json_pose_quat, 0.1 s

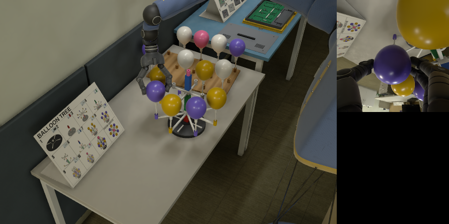R 829 -147 1007, -25 37 -90, -78 -62 -4, 86, tips 0 -57 177, 15 52 178, -15 52 178. Base. Camera 218 1142 2138, 29 -69 -67, -92 -39 -1
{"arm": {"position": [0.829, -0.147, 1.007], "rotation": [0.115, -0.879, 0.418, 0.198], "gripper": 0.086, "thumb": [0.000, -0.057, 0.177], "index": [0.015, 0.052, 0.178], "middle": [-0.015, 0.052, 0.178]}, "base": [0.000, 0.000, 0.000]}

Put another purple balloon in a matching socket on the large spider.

{"arm": {"position": [0.829, -0.148, 1.002], "rotation": [0.115, -0.879, 0.419, 0.197], "gripper": 0.071, "thumb": [0.000, -0.044, 0.176], "index": [0.015, 0.041, 0.177], "middle": [-0.015, 0.041, 0.177]}}
